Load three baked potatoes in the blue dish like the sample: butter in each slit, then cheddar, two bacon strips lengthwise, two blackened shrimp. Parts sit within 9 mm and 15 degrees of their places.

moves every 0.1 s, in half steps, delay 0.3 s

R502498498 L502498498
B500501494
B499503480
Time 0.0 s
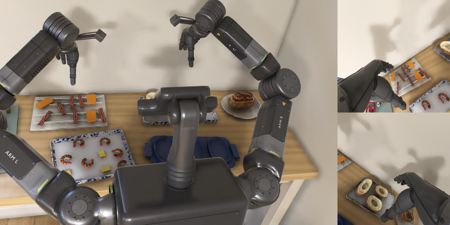C539 R532642507500600500478500598096t515488623i521606624m504606625r487607622l472604602e600633456 L438650477500600500522500403096t515512623i521394624m504394625r487393622l472396602e400641400

B499506462
B498508446
B498509437
B498509436
B498509442
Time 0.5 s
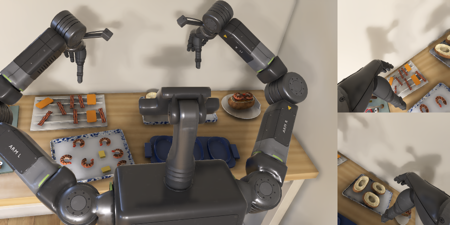C539 R544642505500600500487500599096t515488623i521606624m504606625r487607622l472604602e606633447 L448650484500600500513500401096t515512623i521394624m504394625r487393622l472396602e403641411

B498507454
B499504472
hold
hold
hold
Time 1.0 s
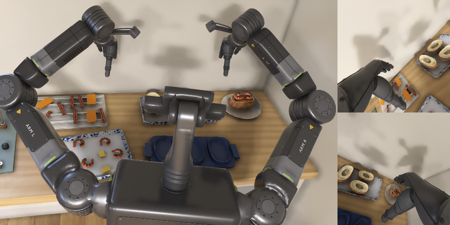C539 R566642497500600500505500600096t515488623i521606624m504606625r487607622l472604602e617633429 L468650494500600500495500400096t515512623i521394624m504394625r487393622l472396602e411641431

hold
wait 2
Li501500500r500507501l500501500
Li502500500m501500500r500533498l502518507
Lm502500500r501561474l505549500
Li502500500r502553453l507561474
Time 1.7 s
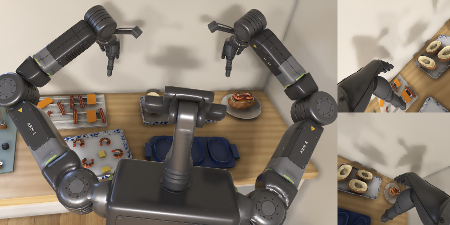C539 R566642497500600500505500600096t515488623i521606624m504606625r487607622l472604602e617633429 L468650494500600500495500400096t515512623i521394624m504394625r487393622l472396602e411641431

Lr499527452l504541454
Lr501506475
Lr501501494l500500481
Lr501500498
R502490496 L508494503t500495501i500508501m500505500r501499496
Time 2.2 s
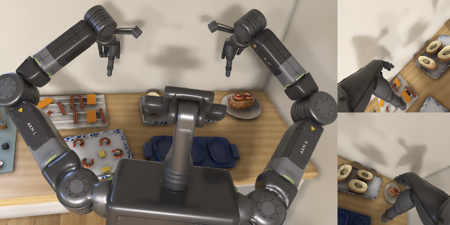C539 R566642497500600500505500600096t515488623i521606624m504606625r487607622l472604602e617633429 L468650494500600500495500400096t515512623i524395624m506394625r489460573l478462571e411641431

R508470497 L521486512500496498500t500490501m500511500
R521446492 L542484523500492496500t500492501i500506500m500505500
R539428487 L563492535500490494500t500495500i500503500m500505500
R550428482 L581506547500490494500t500495501i500503500r500500499l501500499
R547442484 L592518553501490492500t500499500i500501500m500501500
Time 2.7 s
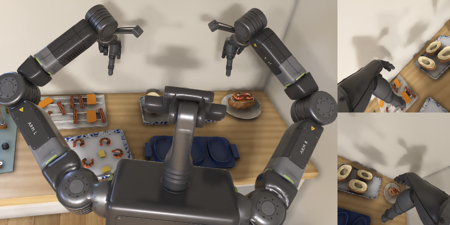C539 R567639497500600500505500600096t515488623i521606624m504606625r487607622l472604602e617631429 L470649495501600500496500400088t515505624i524402625m506402625r490459567l478461560e414640433

R537462489 L596526556501488492500m500501500
R523478494 L596532558501488492500e579502540
L594536558503488492500e583502539
L590540555503488492500e582508535
L588544551503488492500e584514533
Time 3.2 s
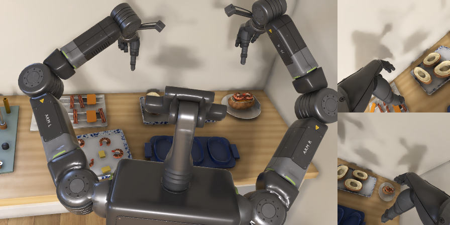C539 R576627495500600500505500600096t515488623i521606624m504606625r487607622l472604602e617627425 L487651506506600499504499400082t515501625i524405625m506404625r491459566l479461559e427639441

R498498496 L586548551503490492500
L586554551503490492500
L582558551503488492500
L579564546503488492500
L573572544503488492500
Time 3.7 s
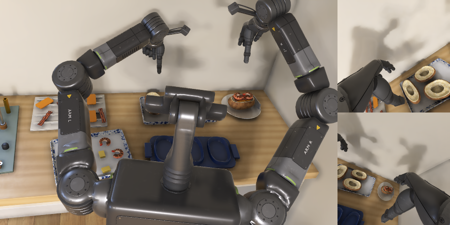C539 R577626494500600500505500600096t515488623i521606624m504606625r487607622l472604602e617627425 L511662521512599501514499401082t515502624i524405625m506404625r491459566l479461559e451642451

L563578537503488492500
L550584530503488492500
L536580521504490494500e538538505
L519566512504492494500
L508544503502492494500
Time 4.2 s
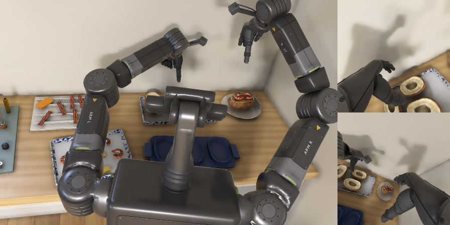C539 R577626494500600500505500600096t515488623i521606624m504606625r487607622l472604602e617627425 L529679532518598504523499403082t515502624i524405625m506404625r491459566l479461559e469651454

L500526498
L498508498
hold
L498498498
L498498498
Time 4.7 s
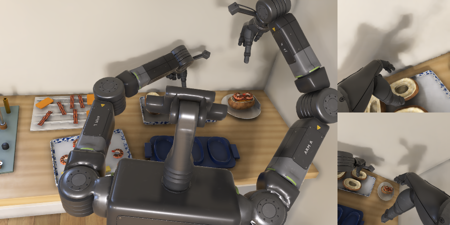C539 R577626494500600500505500600096t515488623i521606624m504606625r487607622l472604602e617626425 L533692534521597506529500404082t515502624i524405625m506404625r491459566l479461559e470656455

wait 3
R496496496 L496496496
R496494496
L494494496
hold
hold
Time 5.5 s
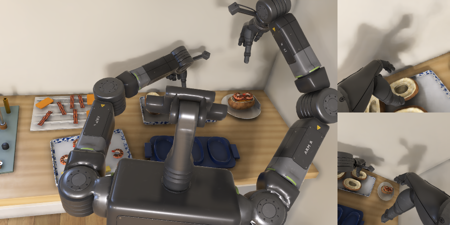C539 R577626494500600500505500600096t515488623i521606624m504606625r487607622l472604602e617626425 L533692534521597506529500404082t515502624i524405625m506404625r491459566l479461559e470656455

R496498498 L498498498
Lt500499500i500501500m500502500
L500498498502506500500t500496500i500503500
L500496498502516500500t500499500i500501500
L500496500500526500500
L500496502500532500500
L502498504500534500500
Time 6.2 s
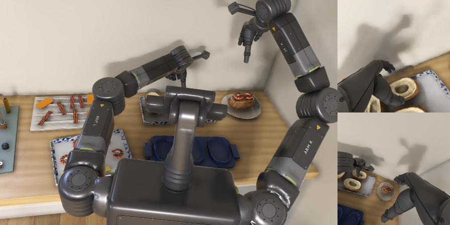C539 R577625494500600500505500600096t515488623i521606624m504606625r487607622l472604602e617626425 L533691534521597506528500404079t515500624i524406625m506406625r491459566l479461559e470656455

L504498502500536498500
L504500502500534498500
L500500500502530498500
L498500500502520500500
L498498498500510500500
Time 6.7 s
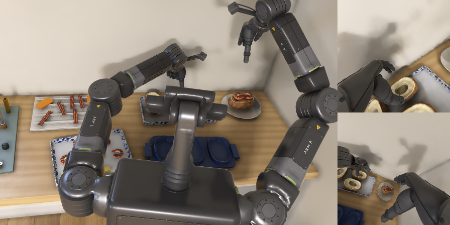C539 R577625494500600500505500600096t515488623i521606624m504606625r487607622l472604602e617626425 L534691535522597500501500400079t515500624i524406625m506406625r491459566l479461559e467659455

L498498498500504500500
hold
hold
hold
L500506500500512500500t500502500i500498500m500498500
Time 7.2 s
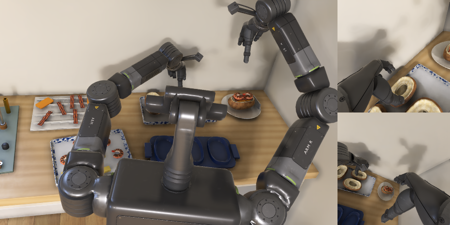C539 R577625494500600500505500600096t515488623i521606624m504606625r487607622l472604602e617626425 L535692535522597498489500401079t515500624i524406625m506406625r491459566l479461559e466660455

L500518500498522500500t500504500i500496500m500496500
L500532500498522500500t500503500i500497500
L498540500
L498548498e494524502
L498552498e492524499
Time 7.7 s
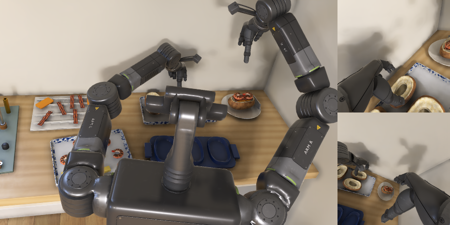C539 R577625494500600500505500600096t515488623i521606624m504606625r487607622l472604602e617626425 L535695535522597495478500402086t515503624i524403625m506403625r491459566l479461559e466662456

L498546496
L498536498
L498520498
R498498498
Lt499498500
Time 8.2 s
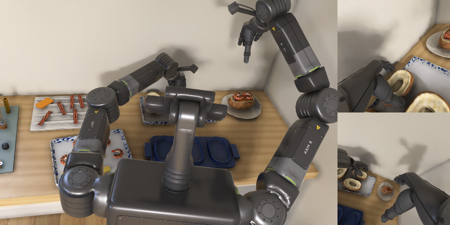C539 R577625494500600500505500600096t515488623i521606624m504606625r487607622l472604602e617626425 L535705535522597494477500403088t516505624i524403625m506402625r491459566l479461559e465666456

Li500503500m500503500
Lt499499500i500505500m500505500
Li500505500
Li500505500m500505500
Li500505500m500505500
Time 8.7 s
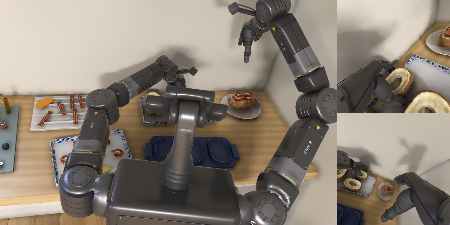C539 R577625494500600500505500600096t515488623i521606624m504606625r487607622l472604602e617626425 L535707535522597494477500403084t515505624i524406625m506405625r491459566l479461559e465668456

Li500505500m501505500
Li500505500m501505500
Li500505500m500505500
Li500501500m500505500
Lm500505500
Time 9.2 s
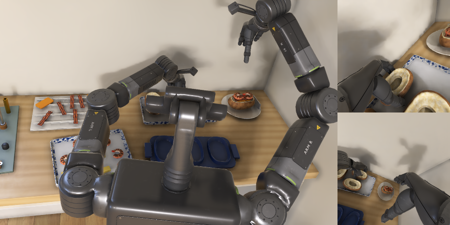C539 R577625494500600500505500600096t515488623i521606624m504606625r487607622l472604602e617626425 L535707535522597495477500403077t515505624i524413625m507413625r491459566l479461559e465668456

Lm500505500
Lm500505500
Lt501497501m500501500
Lt501492501i500503500m500502499
Lt501487502i499505500m500503499r499500497l500499498
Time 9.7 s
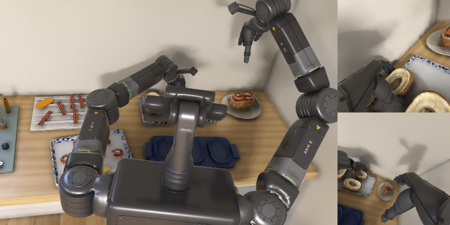C539 R577625494500600500505500600096t515488623i521606624m504606625r487607622l472604602e617626425 L535707535522597495477500403073t514505624i524414625m506420626r491459566l479461559e465668456

Lt500486501i499507500m500506499l500500497
L498496498t500488501r500500497l501500497
L498484498i500507500r500500497l501499498
L498468498t500490501m500506499l501499498
L498444498r500500497l500500498
L498430496l500500498
L498426496r500499497l500500498
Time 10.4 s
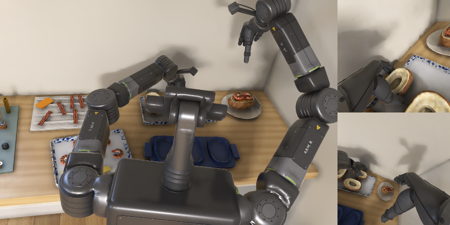C539 R577625494500600500505500600096t515488623i521606624m504606625r487607622l472604602e617626425 L535707535522597494477499403068t515500625i524415625m506420625r490460562l479461556e465668456

L498434496
L496456498r500499498l500499498
hold
hold
Lr499499499l500499499
